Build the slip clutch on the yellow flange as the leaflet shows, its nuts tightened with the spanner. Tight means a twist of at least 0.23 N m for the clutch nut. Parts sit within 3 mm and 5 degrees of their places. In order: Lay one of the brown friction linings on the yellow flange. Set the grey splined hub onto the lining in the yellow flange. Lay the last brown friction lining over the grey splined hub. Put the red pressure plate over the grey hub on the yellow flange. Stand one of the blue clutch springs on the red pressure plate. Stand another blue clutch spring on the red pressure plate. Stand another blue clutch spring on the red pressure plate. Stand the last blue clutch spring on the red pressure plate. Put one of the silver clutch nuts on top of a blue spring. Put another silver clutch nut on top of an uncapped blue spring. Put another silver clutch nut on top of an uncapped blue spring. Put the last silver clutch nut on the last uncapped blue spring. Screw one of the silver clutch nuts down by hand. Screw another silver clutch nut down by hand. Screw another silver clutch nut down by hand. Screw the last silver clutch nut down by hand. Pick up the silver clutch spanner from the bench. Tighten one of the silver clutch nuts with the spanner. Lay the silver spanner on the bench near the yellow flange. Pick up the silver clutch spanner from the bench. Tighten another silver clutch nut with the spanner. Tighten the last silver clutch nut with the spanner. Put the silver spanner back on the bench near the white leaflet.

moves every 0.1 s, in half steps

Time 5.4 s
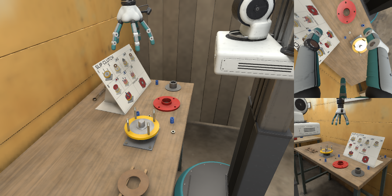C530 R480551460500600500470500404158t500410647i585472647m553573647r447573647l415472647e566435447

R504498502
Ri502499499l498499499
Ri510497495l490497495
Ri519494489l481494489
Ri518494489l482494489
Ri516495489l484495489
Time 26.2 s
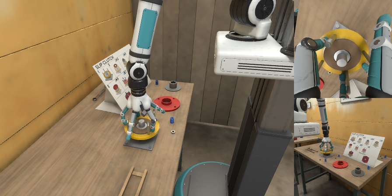C530 R487627416500600500424500565115t500435647i610464632m539554646r462553647l388463629e523469425

R502464501t500510500m495493501r504494500
R502442501t500509500m494491500r506492500
R504428505t500507500m493491500r507490500
R512420520t500505500m493490500r507490500
R520424543t500506500m493490500r507490500
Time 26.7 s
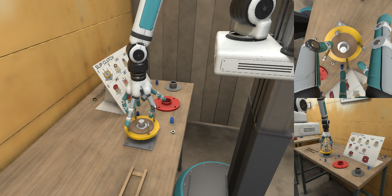C530 R489610419500600500424500565088t500447647i611464631m530542647r470541647l387463629e532457428

R532446572t500508500m493490500r507491500
R541470593t500510500m496495500r503496500
R545488602t500507500m497496500r503496500
R545496602t500505500m498497500r502497500
R545500602t500503499l501500501
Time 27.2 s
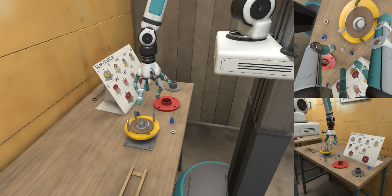C530 R499604444500600500424500565068t500457647i611464631m525534647r476534647l387463629e540448442

R547504603t500511497i500500499m494492498r506492498l504501504
R547508603t500502500i502499498m499499500r501499500l500500501
R545510602t500506499i501500499m497495499r503495499l502501502
R545512602t500496502m502503501r498503501l499500499
R545514602i503499497l498499498
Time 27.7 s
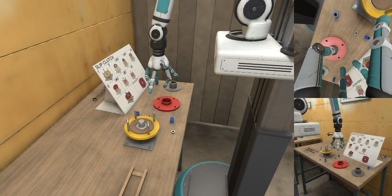C530 R511607472500600500424500565059t500462646i609465632m522530646r478530646l390464632e544448459

R547516603
R547516603500498500500l497499497
R545518602i504499496l499500499
R544520603
R545522602503500499500
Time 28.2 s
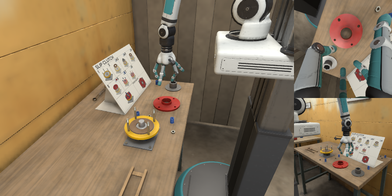C530 R522612499500600499424501564064t500460647i611464631m523532647r477532647l387464629e548452477

R543522601
R544524599
R543526596
R538526586
R533524574
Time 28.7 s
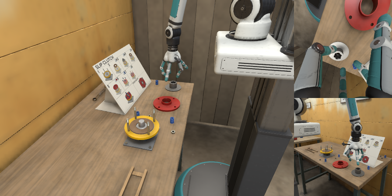C530 R533618525500600499423500564064t500460647i611464631m523532647r477532647l387464629e554460495

R524522556
R519520537
R511512517
hold
R501498498
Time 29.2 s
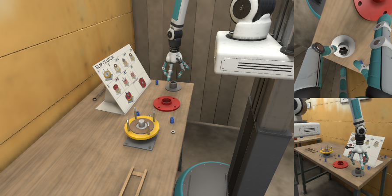C530 R536622532500600500424500564064t500460647i611464631m523532647r477532647l387464629e556464501

hold
hold
hold
R502500496
R500500496
hold
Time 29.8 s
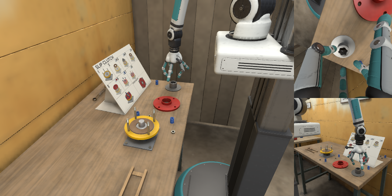C530 R536622531500600500424500564064t500460647i611464631m523532647r477532647l387464629e556465501

hold
hold
R503510499
R503522499
R502532501500498500500
R499540502
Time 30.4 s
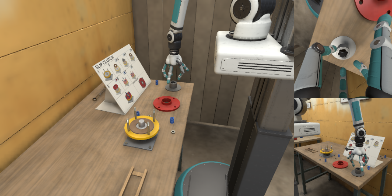C530 R536627532500600500423500564064t500460647i611464631m523532647r477532647l387464629e554468503

R501544498
R503542499
R503532499
R503524499
R501512498
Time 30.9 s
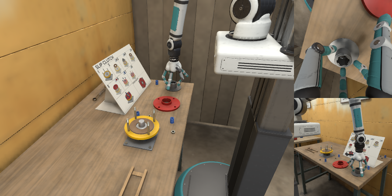C530 R536637532500600500423500564064t500460647i611464631m523532647r477532647l387464629e551477508

hold
R501498498
hold
Rt500503500i502499498m499499500r501498500
Rt500506500m497496500r503496500
hold
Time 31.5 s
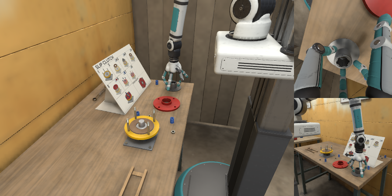C530 R536638532500600500423500564060t500462647i611464631m523531647r477531647l387464629e551477508

Rt500506500m497496500r503496500
Rt500506500m497496500r503496500
Rt500506500m497496500r503496500
Rt500506500m497496500r503496500
Rt500500499m497496500r503496500
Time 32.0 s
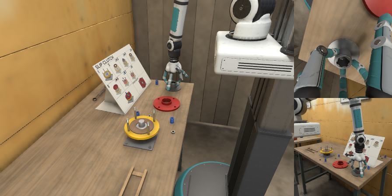C530 R536638532500600500423500564046t500470648i611464631m519526647r482525647l387464629e551477508

Rt500502499m500499500r501499500
Rt500509496i501500499m497495497r503495497l502500502
Rt500516493i498501502m494492495r506492495l505502505
Rt500520491i495502505m491488493r509488493l506502505
Ri493502506m491489494l507502506
R500494500t500518492i493502506l506502505
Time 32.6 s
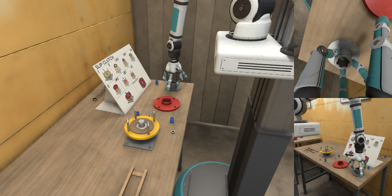C530 R536638532500600500423500564043t500472646i607466635m518524646r482524646l393465635e551477508

R501492498t500517492i494502505l506502505
R501488498l506502505
R503482499
R503474499
R502470496
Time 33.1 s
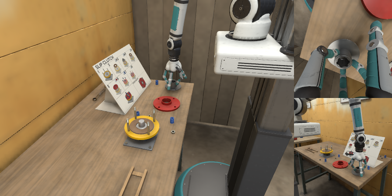C530 R536635532500600500423500564043t500472646i600468640m518524646r482524646l400468640e552475507

R498456492
R495450484500498500500i499500500
R485446465500496500500
R478448440500494500500
R469450422500492500500
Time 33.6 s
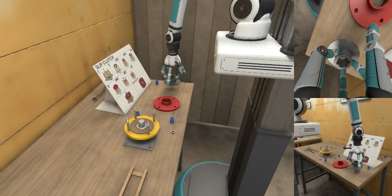C530 R532624524500600500421500562043t500472646i595469643m518524646r482524646l400468640e552464498

R466452411500492500500
R463456405500492500500
R461462404500490500500
R462466402499490502500
R462468402497490501500
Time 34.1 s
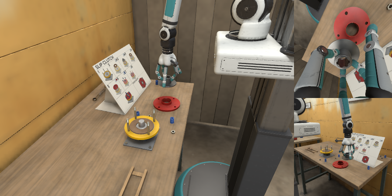C530 R522613499500600501416500555043t500472646i594469644m518524646r482524646l400468640e547454479

R462468402497490501500
R461470404499488502500
R462472402500488500500
R460474401498490499500
R460476401497490501500
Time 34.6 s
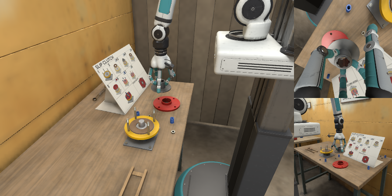C530 R512607472501600501411500546043t500472646i594469644m518524646r482524646l400468640e544448460

R459478403497488501500
R459478403497490501500
R459480403499490502500
R457482402499490502500
R460484401497490501500
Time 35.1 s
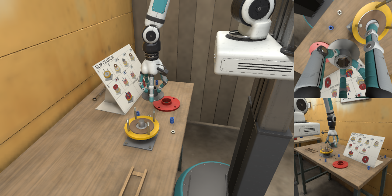C530 R500602445500600501407500537043t500472646i594469644m518524646r482524646l400468640e543447444

R459486403497490501500
R460488406498492499500
R462492414498494499500
R469498427499494502500
R478504445499494502500
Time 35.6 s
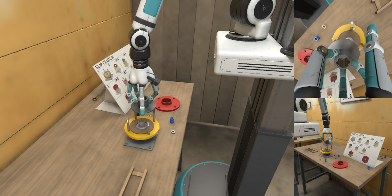C530 R490601420500600501405500530043t500472646i594469644m518524646r482524646l400468640e540450431

R485506460
R494502481
hold
hold
hold
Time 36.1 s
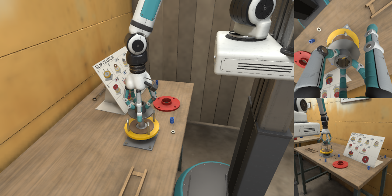C530 R488603415500600500404500529043t500472646i594469644m518524646r482524646l400468640e538452428

R502494501
hold
R503494504
R503494504
hold
hold
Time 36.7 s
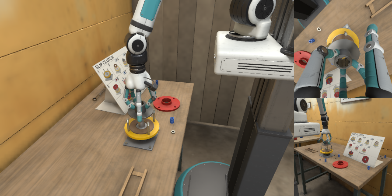C530 R488603415500600500404500529043t500472646i594469644m518524646r482524646l400468640e538452428

R504506500
R504518500
R504528502
R502534501t500516493m490489494r509487493
R504534502
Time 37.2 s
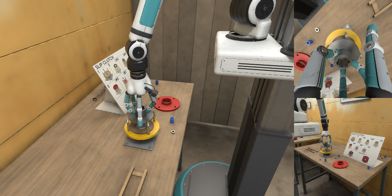C530 R488610415500600500404500529043t500472646i594469644m518524646r482524646l400468640e533456427

R502526501
R502518501
R504514502
R504516502
R504520502
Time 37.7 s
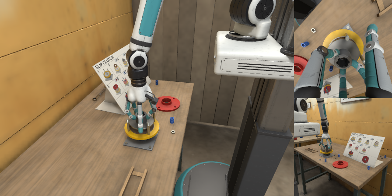C530 R488617415500600500404500529043t500472647i594469644m517524646r482524646l400468640e529461426

R502518501
R502512501
R504504502
hold
hold
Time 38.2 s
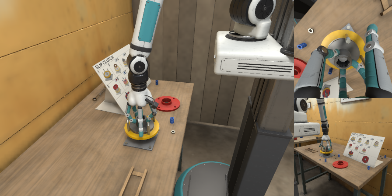C530 R488621415500600500404500529043t500472647i594469644m517524646r482524646l400468640e526464425

hold
R502498501t500512495i504499497m493491496r507491495
Rt500504499i502499499m498497499r503497499
Rt500499500i501500500m500501500r500501500
Rm500501500
Rm500501500r500501500
Rt500500499m501501500r499501500
Rt500496500i504498497m502503500r498503500l497499498
Rt500491500i509497494m505506500r495506500l494498495
